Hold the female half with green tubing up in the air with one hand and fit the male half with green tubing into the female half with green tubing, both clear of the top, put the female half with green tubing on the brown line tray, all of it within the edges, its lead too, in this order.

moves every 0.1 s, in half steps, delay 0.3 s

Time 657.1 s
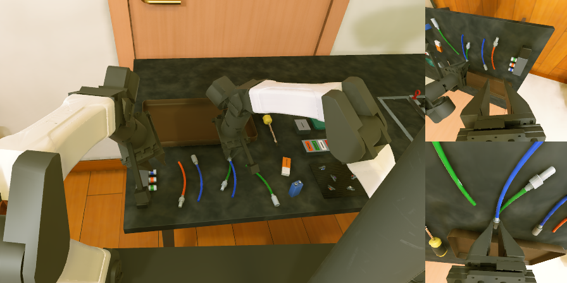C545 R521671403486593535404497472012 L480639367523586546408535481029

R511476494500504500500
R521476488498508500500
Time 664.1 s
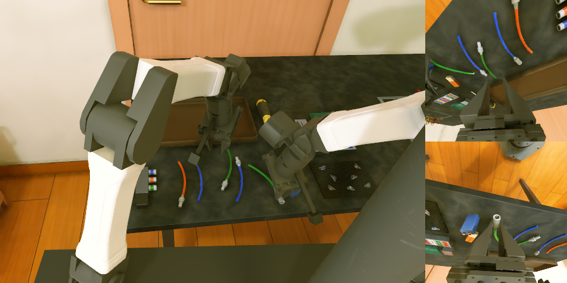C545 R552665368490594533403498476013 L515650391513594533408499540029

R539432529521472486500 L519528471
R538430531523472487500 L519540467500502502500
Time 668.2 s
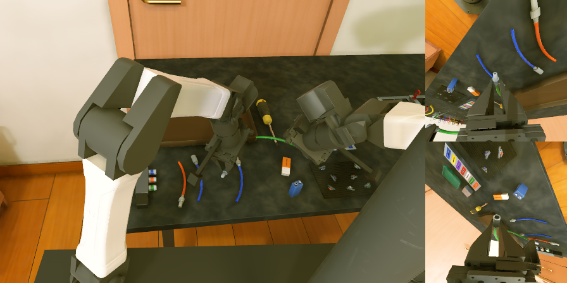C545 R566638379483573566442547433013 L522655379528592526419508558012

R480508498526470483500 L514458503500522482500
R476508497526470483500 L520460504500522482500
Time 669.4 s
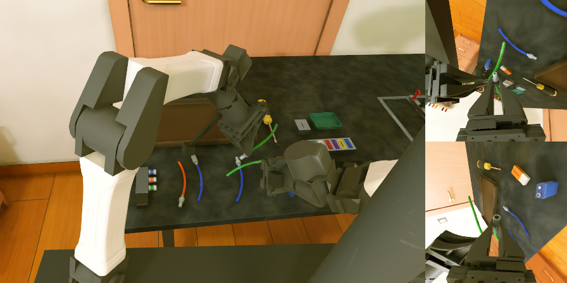C545 R547641376458546578503587451013 L535638380564577501460532586012

R437502488522470482500 L541488507495520485500
R437502488522470482500 L526496502496518489500
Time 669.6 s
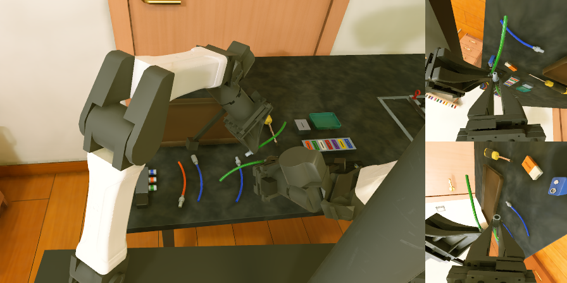C545 R542641376454543578510590457013 L538637380567575497466534588012

R436496492522472484500 L508502493498514491500
R442492493519476488500 L496508491
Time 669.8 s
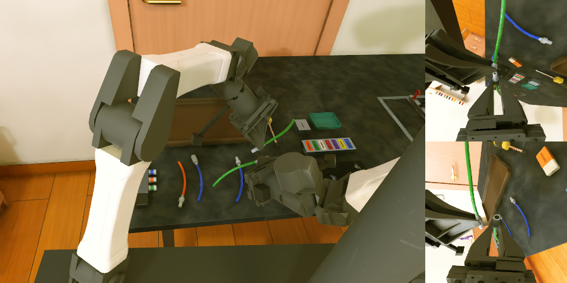C545 R537641375449539577520592466013 L542635381570571492474536590012

R452490496514482493500 L490512488
R468494495 L488510489
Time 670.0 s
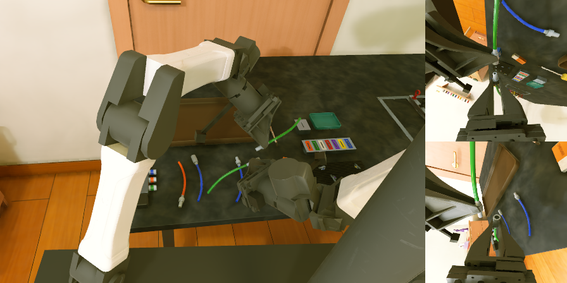C545 R531641374445538574529592475013 L543635382572568488480537591012

hold
R490498498502496500500
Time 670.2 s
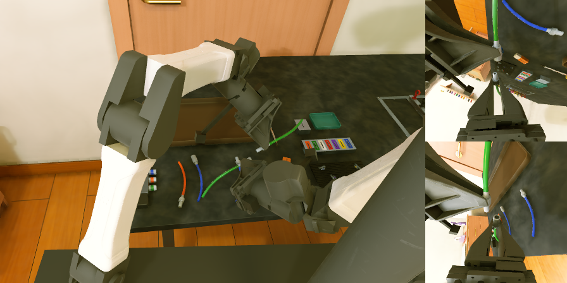C545 R526641374441535572535592483013 L543636381572568486482538591012

hold
hold
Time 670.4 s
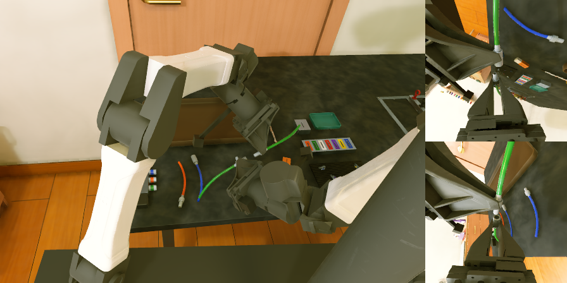C545 R525641374440535572535592484013 L542638380572568485482539590012

R494500499
L497486503
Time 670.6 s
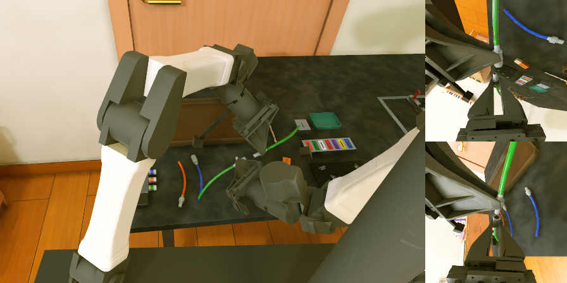C545 R525640374439535571535592485013 L542638380572568485482539590012

L493488503503500495500
L489492504504500493500
L487496503504500493500
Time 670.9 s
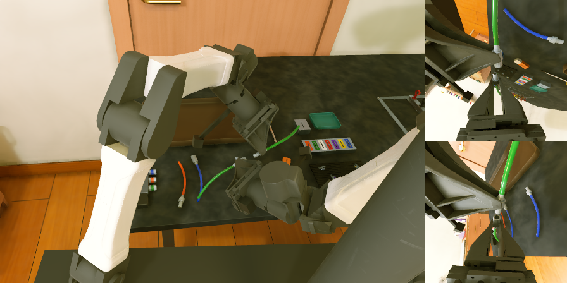C545 R524640374439535571535592485013 L542638380572568485482539590012

L485498503504500493500
L487498501504500493500
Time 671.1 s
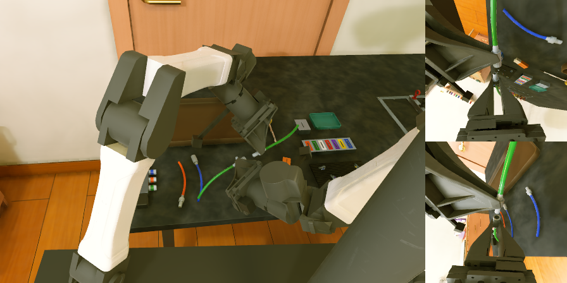C545 R524640374439535571535592485013 L541638380572568485482539590012

L490496500
L492492498
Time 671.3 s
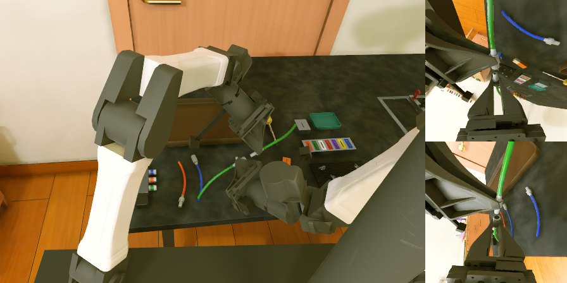C545 R524640374439535571535592485013 L540639380573567486482539590012

hold
L498490500
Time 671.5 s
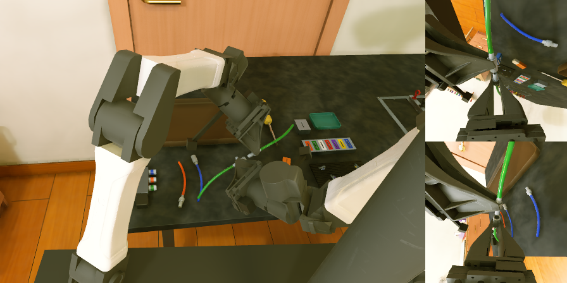C545 R524640374439535571535592485013 L539640381574566486482539590012

hold
hold
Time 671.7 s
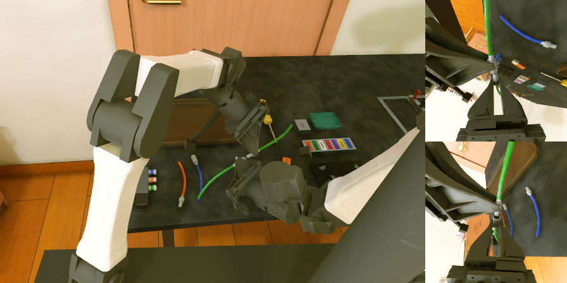C545 R524640374439535571535592485013 L538640380574566487482539590012

L498492498501500496500
hold
L501492494
L501492494
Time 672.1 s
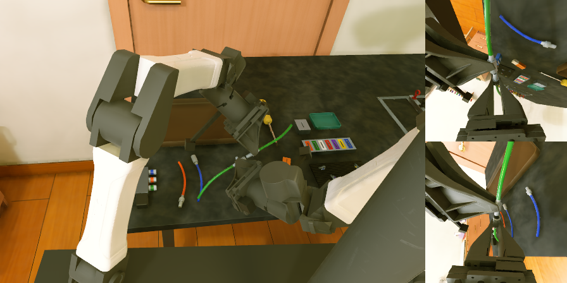C545 R524640374439535571535592485013 L538640380574566487482539590012

L495494497
L492494500503500497500
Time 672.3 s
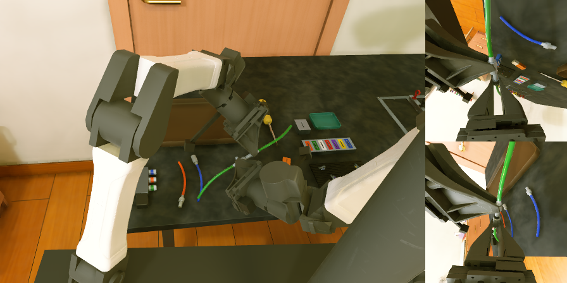C545 R524640374439535571535592485013 L538640380574566486482539590012

L490494498
L489496495
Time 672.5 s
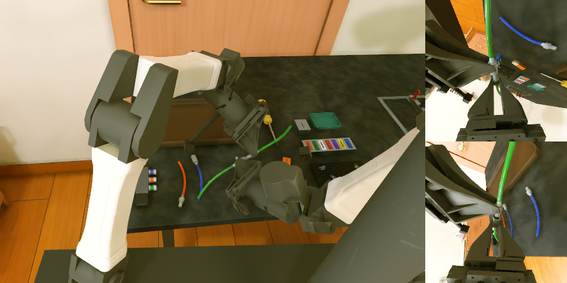C545 R524640374439535571535592485013 L538640380574566487482539590012

hold
L492498498
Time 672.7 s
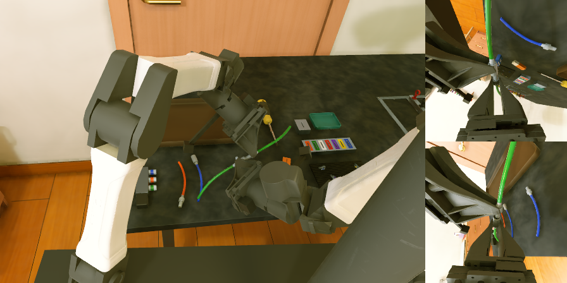C545 R524640373439535571535592485013 L537640380575565487482539590012

hold
hold
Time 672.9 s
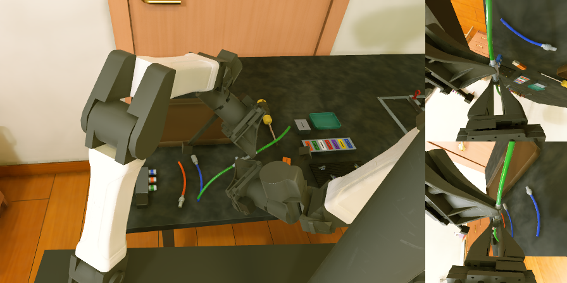C545 R524640373439535571535592485013 L536640379575565487483539591012

R505498507502504498500 L485502495497500503500
R513496513504510499500 L478510489494498509500
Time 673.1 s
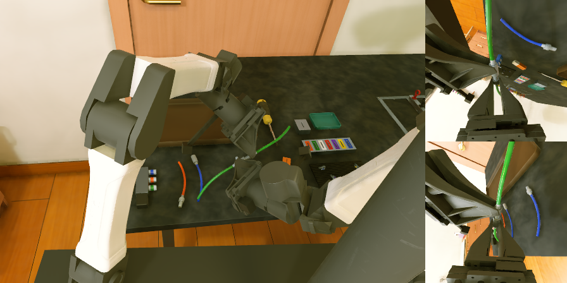C545 R524640373439535571535592485013 L536640379575565487483538591012

R526492520507518497500 L465520482488496516500
R541486529509526496500 L450530475483494523500
R557482537513534495500 L434540463477492532500
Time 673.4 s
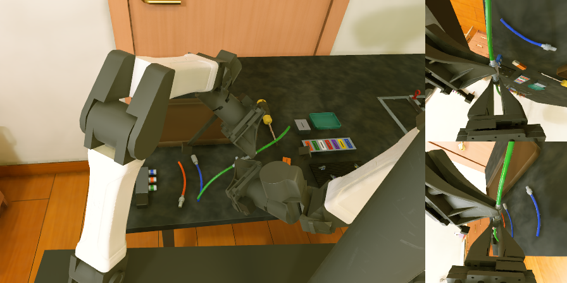C545 R524640374439535571535592485013 L536641379575565487483538591012

R574478545515544495500 L420548452469490538500
R591474553518552494500 L408556441464490543500
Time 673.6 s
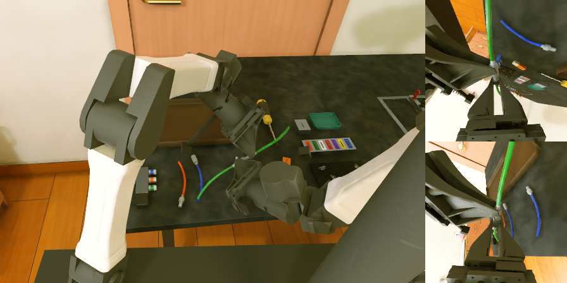C545 R525640374440535572535592485013 L536641379575565486483539590012

R608468560522560494500 L393564429458488552500
R627464567524570493500 L379568418452488561500
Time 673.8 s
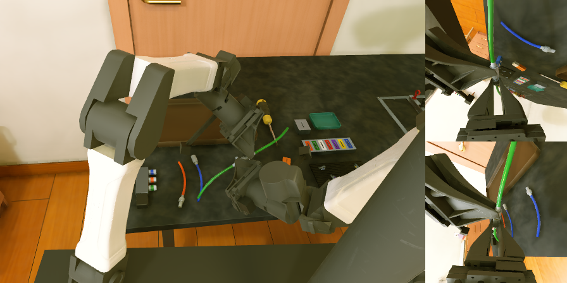C545 R525640374441535572536592485013 L535641378573567486481540590012

R646458573526578491500 L363574405446486570500
R663452577531588490500 L348578391438486577500
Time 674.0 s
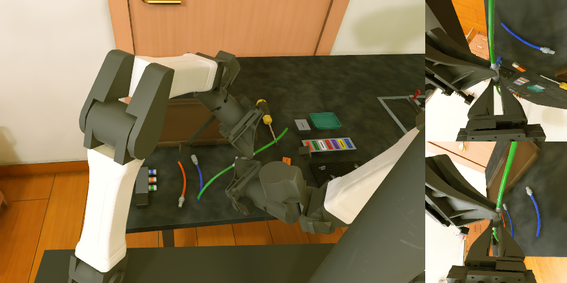C545 R526640374441536573536592485013 L534642378573567485481540590012

R679448580533596489500 L336582380433486584500
R695442583536604487500 L322584369427486591500
R708436586540612486500 L308584358421486597500
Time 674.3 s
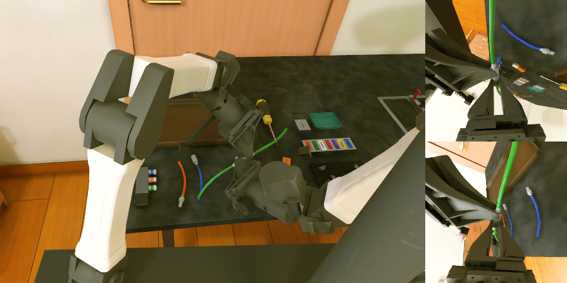C545 R526640375442536573537592484013 L533642377572568485480541589012

R719432587542616487500 L299586350418486603500
R724430588542620487500 L294584345415486606500
R727428586 L294582345
hold
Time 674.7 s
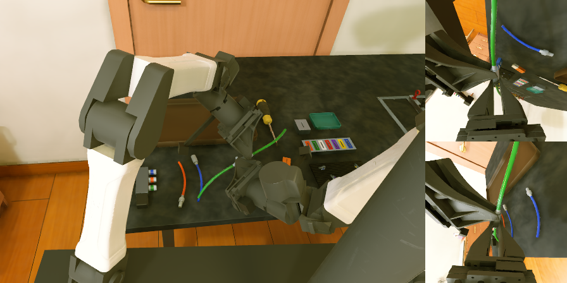C545 R527641375444536574537591483013 L533643377572568484480542589012

R725428586
hold
R723428586 L296582347
R713432585542614487500 L305582353421486601500
R699436582539606488500 L319580364426486594500
R678440578535594489500 L338576379435486584500
R655448571530584492500 L359570394443488574500
R630454563526570493500 L380564410452488561500
R603460555522558494500 L404554426461490549500
R576466545517544498500 L426542443472492537500
R552472532513532499500 L449530460480494526500
R529480519508518502500 L470514477489496514500
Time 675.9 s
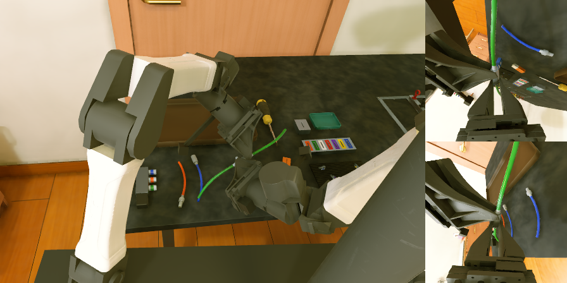C545 R526641375442536573537592484013 L533642377572567485480541589012

R507488504503506503500 L492498492499500504500
R488492489499494504500 L511482505508502493500
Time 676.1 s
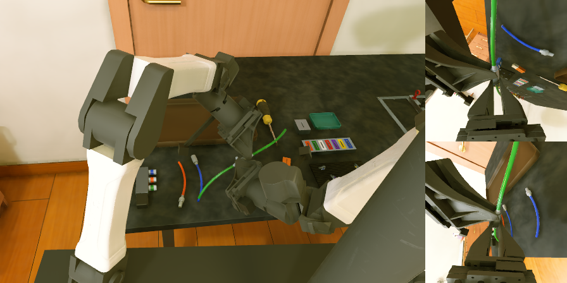C545 R526641374442536573537592485013 L534642377573567486481540589012

R471498475495482503500 L529464517514506483500
R461502471493478505500 L538454525519506478500
R456504466491472504500 L545446528524508473500
R455504464 L545444528
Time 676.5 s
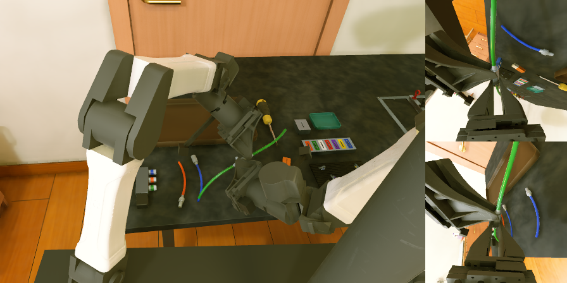C545 R524640374440535572537592486013 L535641378574566486482539590012

L545444528
hold
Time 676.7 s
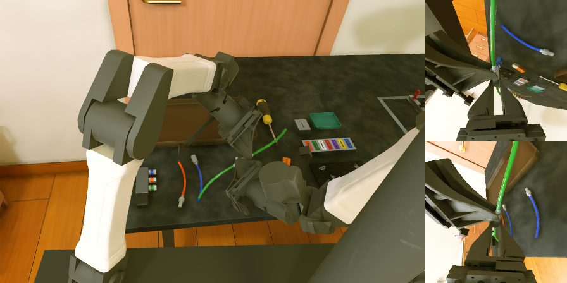C545 R524640373439535571537592486013 L535641378574566486482539590012

hold
R467502472493480505500 L532456521517506479500
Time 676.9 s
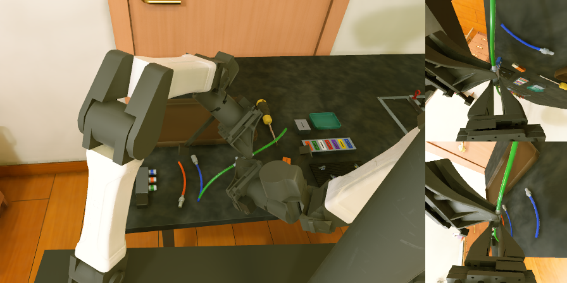C545 R524640373439535571537592486013 L535641378574566486482539590012

R479500483495486503510 L521468515513504487500
R491498494498494502508 L510480508508502492500
R502494502500500502500 L500488502503500497500
R503492503502502502500 L500490500502500498500
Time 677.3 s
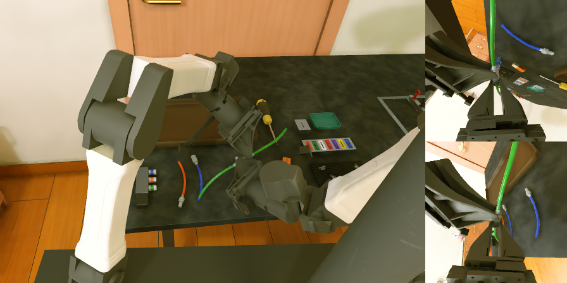C545 R524640374439535571536592486014 L535641378574566486482539590012

R502494500502500502503 L500490498
R505492497
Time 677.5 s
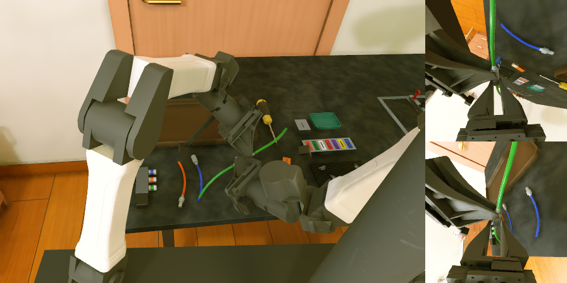C545 R524640374439535571537592486021 L535641378574566487482539590012

R505492487500500502507 L500492500
R514490472500500500500 L499494506
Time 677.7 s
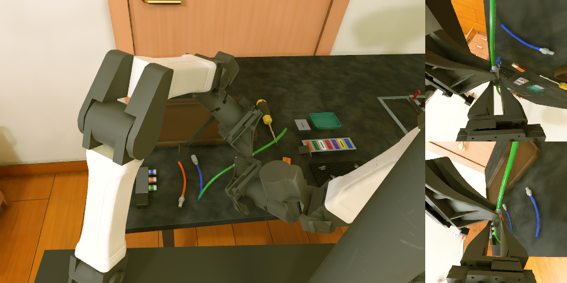C545 R525640374440535571537592486021 L535641378574566486482539590012

R520488457497500497503 L495496513506502501500
R524488454490500492500 L485506533512504509500
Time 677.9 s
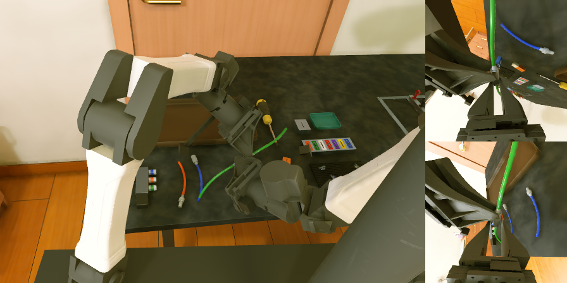C545 R525640373439535571536592486029 L535641378574566487482539590012

R527486461485500486503 L473518560519506516500
R531488470478502481500 L463532584524506524500
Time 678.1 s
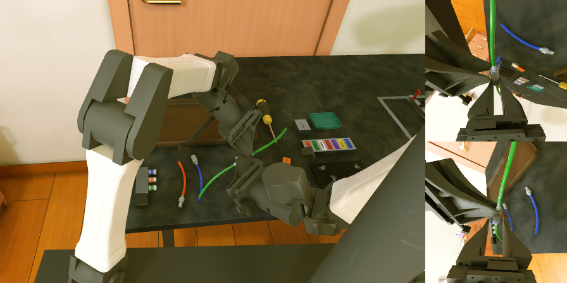C545 R526639371439535571536592486032 L534641378574566487482539591012

R531484478474502478503 L457540595527508526500
R529480480472500479500 L454538598529508529500
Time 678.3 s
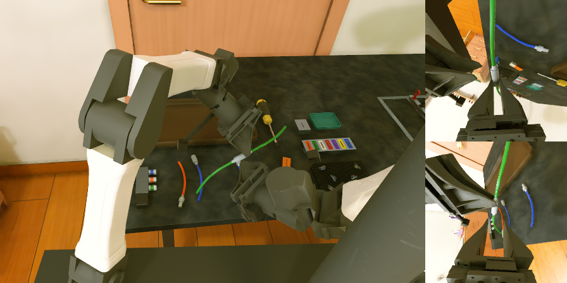C545 R528638366440540569540590482035 L533641382572569489483533593012

R527480477474500480500 L450536600528508531500
R524484483479502483500 L448534599528508531500
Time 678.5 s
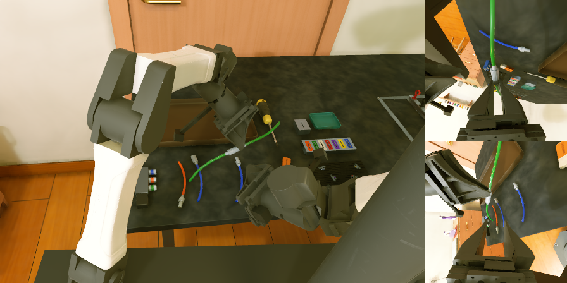C545 R532638364445551566547585474038 L529644390566575493482524595012

R519486490484502488500 L445536601529510529500
R511488496489502495500 L448538599527508528500
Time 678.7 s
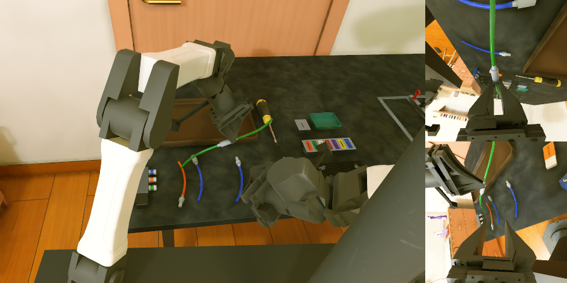C545 R534637361448561560553578467038 L525648399558581499484513598012

L450540596525508528500
L455542582522506523500
